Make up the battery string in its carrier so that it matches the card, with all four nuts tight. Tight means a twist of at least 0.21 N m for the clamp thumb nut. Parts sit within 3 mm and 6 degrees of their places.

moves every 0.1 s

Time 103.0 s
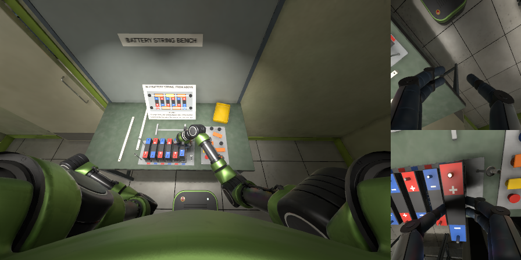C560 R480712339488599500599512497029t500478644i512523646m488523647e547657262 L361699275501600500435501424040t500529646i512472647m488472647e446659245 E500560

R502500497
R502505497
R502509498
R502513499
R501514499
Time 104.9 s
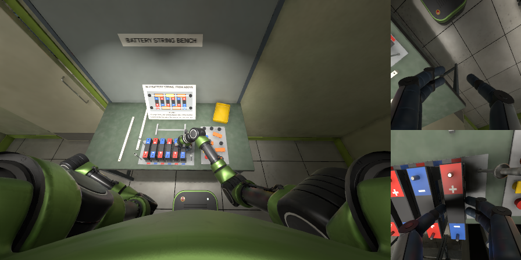C560 R480721339488599500599512498035t500474645i512526647m488526647e546657263 L361699275501600500435501424040t500529646i512472647m488472647e446659246 E500560

R507463502500499500500t500499500i500502500m500502500
R514454508500498499500m500503500
R526453517500497498500t500498501
R536460526500495497500t500498501i500502500
R549475535500493496500t500498501i500501500
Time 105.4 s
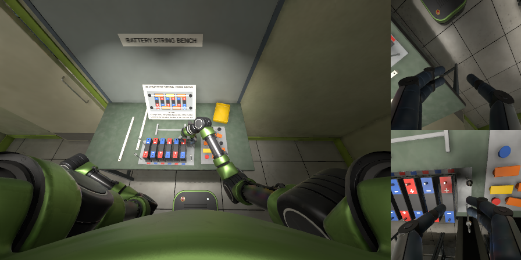C560 R488704344490599500599510502038t500473645i512527646m488528647e547656266 L361699276501600500435501424040t500529646i512472647m488472647e446659246 E500560

R556491542500491495500
R558510541500491495500t500499500
R554525538500491495500t500499500
R551539535501491496500
R548547533501491496500
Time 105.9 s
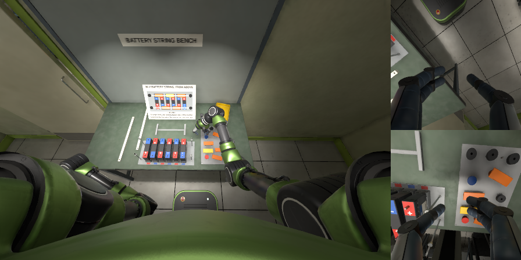C560 R514711363497600499599503517040t500471645i512528646m488528647e549652280 L361699275500600500435501424040t500529646i512472647m488472647e446659246 E500560

R540549528501492497500
R530546521501494497500
R517536511
R508525504
R502515499
